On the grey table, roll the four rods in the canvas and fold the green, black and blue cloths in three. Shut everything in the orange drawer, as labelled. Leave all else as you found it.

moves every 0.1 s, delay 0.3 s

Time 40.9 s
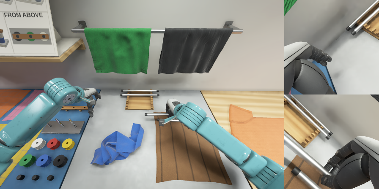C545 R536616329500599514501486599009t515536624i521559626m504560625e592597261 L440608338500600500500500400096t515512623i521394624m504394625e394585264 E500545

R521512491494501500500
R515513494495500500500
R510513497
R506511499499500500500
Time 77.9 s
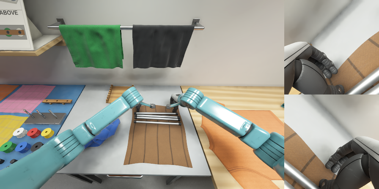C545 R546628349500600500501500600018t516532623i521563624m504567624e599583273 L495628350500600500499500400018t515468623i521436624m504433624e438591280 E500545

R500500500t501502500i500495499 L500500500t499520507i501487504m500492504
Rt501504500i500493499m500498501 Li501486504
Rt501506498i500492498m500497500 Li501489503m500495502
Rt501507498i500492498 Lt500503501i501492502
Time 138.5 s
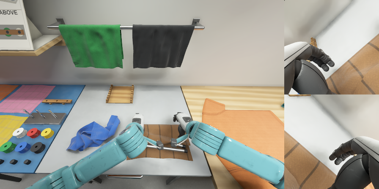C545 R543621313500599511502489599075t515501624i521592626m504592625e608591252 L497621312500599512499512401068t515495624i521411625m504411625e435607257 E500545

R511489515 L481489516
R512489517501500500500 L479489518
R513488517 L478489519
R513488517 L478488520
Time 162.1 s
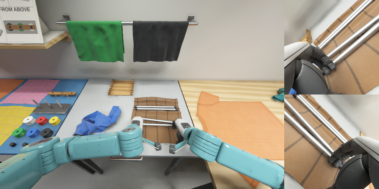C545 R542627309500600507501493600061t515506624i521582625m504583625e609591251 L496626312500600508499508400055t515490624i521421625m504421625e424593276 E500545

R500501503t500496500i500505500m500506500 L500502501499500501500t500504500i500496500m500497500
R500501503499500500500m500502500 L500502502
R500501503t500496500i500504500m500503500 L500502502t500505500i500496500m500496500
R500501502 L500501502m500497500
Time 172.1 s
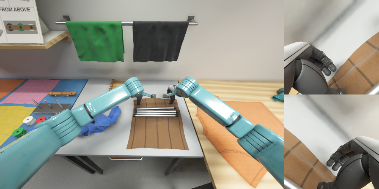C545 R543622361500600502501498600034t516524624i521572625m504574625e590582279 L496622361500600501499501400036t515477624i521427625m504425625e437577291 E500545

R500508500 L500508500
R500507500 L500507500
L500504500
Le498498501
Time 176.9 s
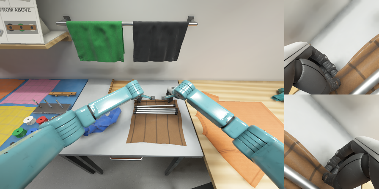C545 R543628365499600503501497600000t516541622i521554624m504556623e587584280 L496628364501600503499503400000t516458622i521445623m504444623e439578291 E500545

R500494497502500499500t501508498 L500494499503500501500
R500493496504500500500i499494498 L500493498504500500500
R501494496506500500500m500499500 L500494496506500500500
R501494495507500500500t500508497i499493497m500498500 L499494494507500500500m500501501
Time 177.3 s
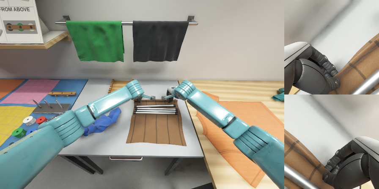C545 R543627363500600504501496600000t516542622i521555624m504555623e588584279 L496627364500600503499503400000t515458622i521444624m504444623e439578290 E500545

R500495493508500500500i500492497 L499494493508500500500
R500495493508500500500t501509497 L500495493508500500500t501492498m500501500
R500497491508500500500 L500497492508500500500m500501499
R500498491508500500500 L500498491508500500500i499507497m500502499
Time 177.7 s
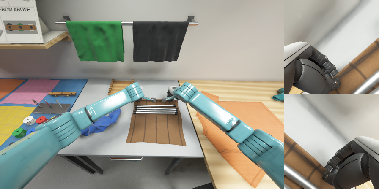C545 R543624362500599512501488599000t516542622i520555624m504554623e590585276 L496624362500599512499512401000t515458622i521444624m504444623e436580289 E500545

R500499490507500500500m500498499 L500499490507500500500t501492497i499508497
R500500489507500500500i499491497 L500500489507500500500
R500501489507500500500 L499501489507500500500i500509497
R500501489507500500500 L500501489507500500500e493506494
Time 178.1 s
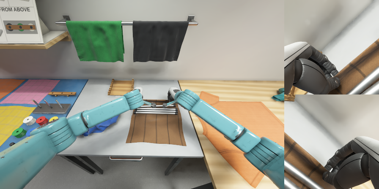C545 R543622359501597524501476597000t516543622i521555625m504554624e594588271 L496622359500597524499524403000t515457622i521443625m504445623e432583287 E500545

R500500489508500500500 L500500489508500500500e494505495
R500501489508500500500 L500501489508500500500t501492497
R500501489507500499500 L500501489507500500500
R500501490507500500500e505504489 L500501490507500500500
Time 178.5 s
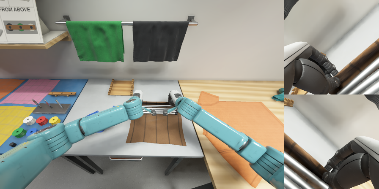C545 R543622355500594535501465594000t516542623i521555625m504553623e597591265 L496622355500594535499535406000t515457622i521444625m504445624e429586284 E500545

R500501491506500500500 L500502490506500500500
R500501491505500500500 L500502491505500500500
R499502491504500500500 L500501491504500500500
R500502492504500500500 L500501492503500500500
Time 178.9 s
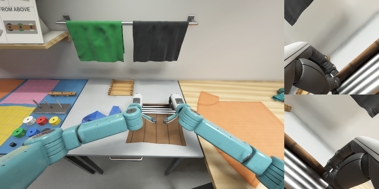C545 R543622350501589545501455589000t516542623i521555625m504553623e599594259 L496621351500589545499545411000t515457622i521444625m504445624e427589281 E500545

R500502492504500500500 L500501492503500500500
R500501492504500500500 L500502492504500500500
R500502492503500500500 L500502492504500500500
R500502492503500500500 L500502492504500500500
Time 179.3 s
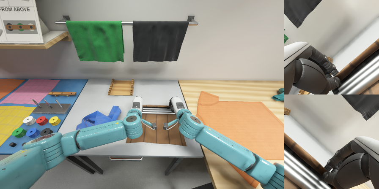C545 R543622347501586551501449586000t516542623i521555625m504553623e600596255 L496622347500586551499551414000t515457622i521444625m504445624e425591278 E500545

R500502492504500500500 L499502492504500500500
R500501492504500500500 L499502492504500500500
R500501492504500500500 L500501492504500500500e499501497
R500502492504500500500 L500502492503500500500
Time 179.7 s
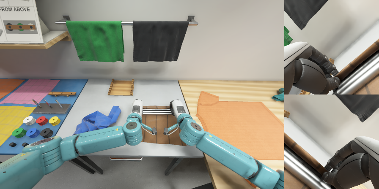C545 R543623343501583555501445583000t516542623i521555625m504553623e601597251 L496622344500583556499556417000t515457622i521444625m504445624e425593276 E500545

R500502494 L500501495502500500500
L500501498
hold
hold
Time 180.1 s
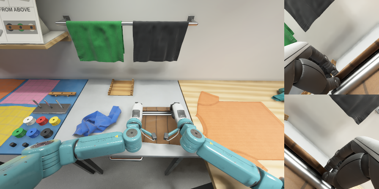C545 R542623340501580561501439580000t516542623i521555625m504553623e601598247 L496623341501580560499560420000t515457622i521444625m504445624e424595274 E500545

hold
hold
hold
R501500501
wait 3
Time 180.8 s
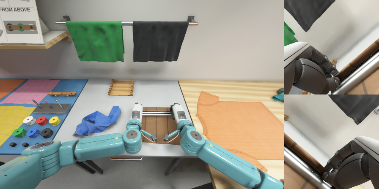C545 R542623340501579561501439579000t516542623i521555625m504553623e601599246 L496623340500579561499561421000t515457622i521444625m504445624e424595274 E500545

R500499499 L500499499
R499498497501500500500 L500498497501500500500
R499498495 L499498496
R499498495 L500499495501499500500
R500499494501500500500 L500499494
R500500493 L500499493501500500500
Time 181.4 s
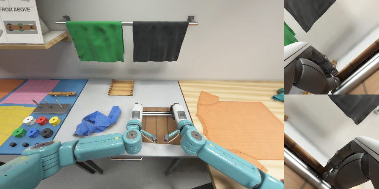C545 R543623339501579561501439579000t516542623i521555625m504553623e601599246 L496623340501579561499561421000t515457622i521444625m504445624e424595274 E500545

R500500492501500500500 L500500493
R500500492e503499497 L500501492501500500500
R500500492501500500500e503499497 L500501492501500500500
R500500492 L500500492501500500500
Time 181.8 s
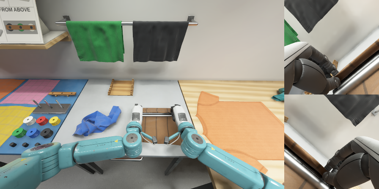C545 R542622337501578562501438578000t516542623i521555625m504553623e602599244 L496622337500578562499562422000t515457622i521444625m504445624e423596272 E500545

R500501492501500500500 L500500492501500500500
R500501493 L500501492
R500501493 L500501493501500500500
R500501492501500500500 L500501493
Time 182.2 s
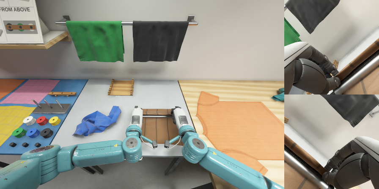C545 R542622333501578563501437578000t516542623i521555625m504553623e603599242 L496622334500577563499563423000t515457622i521444625m504445624e423597271 E500545

R500501493 L500501493
R500501493 L500501493e499500500
R500501493 L499502493
R499502494 L500502494
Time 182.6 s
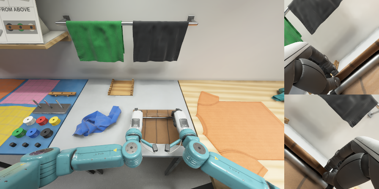C545 R542623330501577564501436577000t516542623i521555625m504553623e604599240 L496623330500577564499564423000t515457622i521444625m504445624e423598269 E500545

R500502494 L500502494
R500502494 L500502494
R500503493 L500502493
R500502494 L500502494
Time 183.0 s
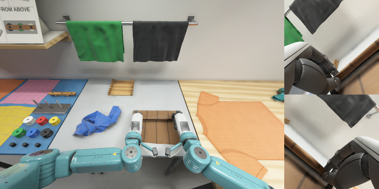C545 R542623327501576565501435576000t516542623i521555625m504553623e604599238 L496623328500577564499564423000t515457622i521444625m504445624e422598269 E500545

R500501496 L500501496
hold
hold
hold
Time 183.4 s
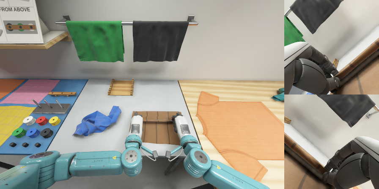C545 R542624324501576565501435576000t516542623i521555625m504553623e604599236 L496624325500577564499564423000t515457622i521444625m504445624e422599267 E500545

Rt500508497i499493497m500499500 Lt501493498i499507498
R500499501t500500499i500499499m500503501 L500500501t500501500i500502499m500497501
Rt499491501i500506500m500508501 Lt500510502i500495500m500493501
Rt499488502i500508501m500509502 L500499501t500513502i500493500m500492501
Rt500489502i500508501m500507501 Lt500512502i500493501m500494501
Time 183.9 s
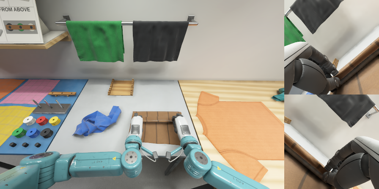C545 R542624324501576564501436576000t516542623i521555625m504554624e604599235 L496624324500577564499564423000t515457622i521444625m504445624e422599267 E500545

R500499500t500494501 Lt500505501i500497501m500498501
R500499498t500496500i500503500m500503500 L499500497t500504500i500497500m500497500
R500500495 L499500494i500498500
R500501492m500502500 L500500492m500498500
